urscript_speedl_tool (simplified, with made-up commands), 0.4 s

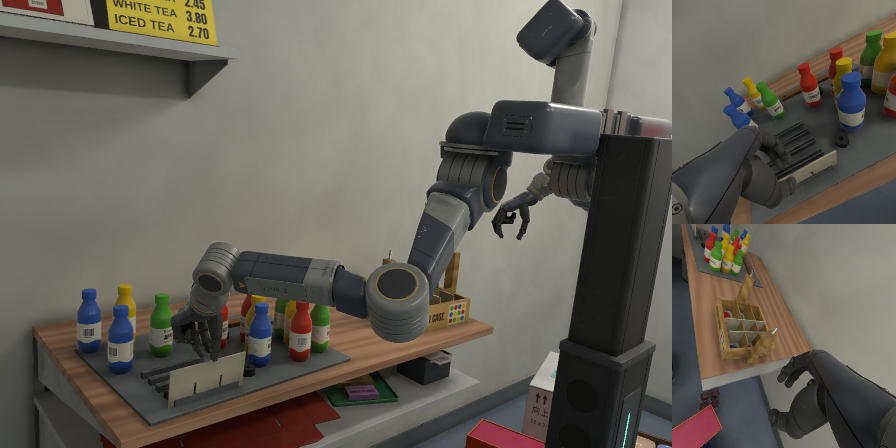R 558 314 1700, 0 100 0, -99 0 16, 38, tips 15 21 124, 24 73 125, 7 73 125, -9 40 66, -21 39 60. L -207 459 1021, 15 98 14, 68 0 -73, 17, tips 15 -31 124, 24 -63 125, 6 -63 125, -10 -40 66, -22 -39 60. Base. Camera 564, 1 19 98, 100 -8 0

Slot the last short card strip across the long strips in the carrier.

right: speedl(in_tool([0.000, 0.000, 0.000, 0.00, 0.00, 0.00]), a=5)
right: rq_move(154)
right: set_thumb([0.000, 0.000, 0.000])
right: set_index([0.000, 0.000, 0.000])
right: set_middle([0.000, 0.000, 0.000])
right: set_ring([0.000, 0.000, 0.000])
right: set_little([0.000, 0.000, 0.000])
left: speedl(in_tool([-0.010, 0.000, 0.050, 0.00, 0.00, 0.00]), a=5)
left: rq_move(239)
left: set_thumb([0.000, -0.008, 0.003])
left: set_index([0.000, 0.017, 0.000])
left: set_middle([0.000, 0.018, 0.000])
left: set_ring([0.000, 0.000, 0.000])
left: set_little([0.000, 0.000, 0.000])
set_base([0.000, 0.000, 0.000])
